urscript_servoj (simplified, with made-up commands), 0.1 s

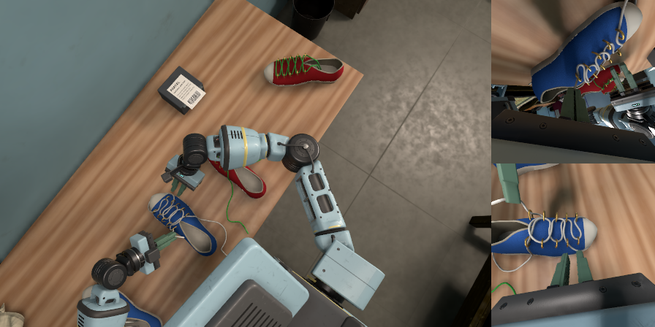R joints 111 43 -73 86 108 -73 -53, 591 -149 77, 2 61 -80, 100 3 5, 14. L joints 115 28 -80 90 124 -63 88, 506 -28 115, -25 -74 -62, 64 -61 46, 1. Torso joints 316. Base. Camera 350 -181 1175, 10 -16 -98, -80 -60 1
right: servoj([1.9423, 0.7439, -1.2745, 1.5061, 1.8879, -1.2672, -0.9270])
right: rq_move(222)
left: servoj([2.0136, 0.4829, -1.3926, 1.5705, 2.1585, -1.1000, 1.5406])
left: rq_move(252)
set_torso([0.316])
set_base([0.000, 0.000, 0.0000])

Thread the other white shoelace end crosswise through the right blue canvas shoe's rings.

right: servoj([1.9392, 0.7372, -1.2729, 1.4890, 1.8899, -1.2743, -0.9505])
left: servoj([2.0167, 0.4788, -1.3933, 1.5658, 2.1562, -1.1079, 1.5336])
left: rq_move(255)
set_base([0.000, 0.000, 0.0001])
